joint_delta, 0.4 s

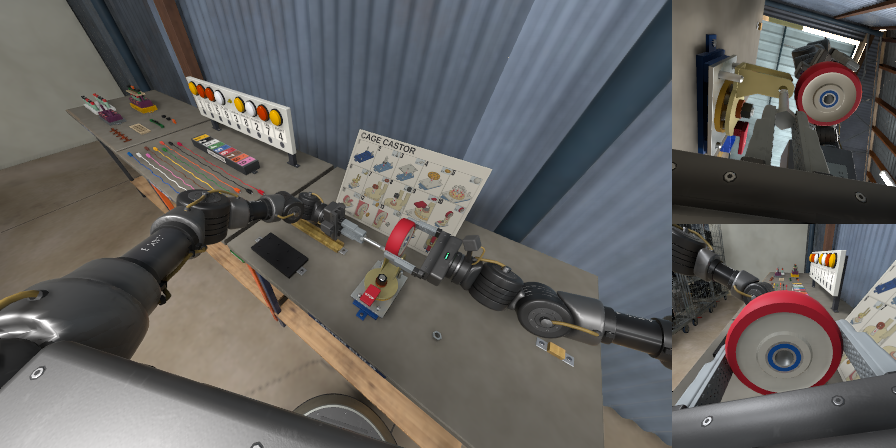R joints 66 48 -102 119 21 -2 -134, 509 -51 181, 41 91 0, 88 -40 26, 98. L joints 70 23 -102 58 0 78 -27, 554 48 112, -42 -91 0, 0 0 100, 18. Torso joints 739. Base. Camera 128 19 596, 68 16 -72, 23 -97 0

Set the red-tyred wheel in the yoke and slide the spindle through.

R481497500494516503483490 L499500501500500500500492 B500500500
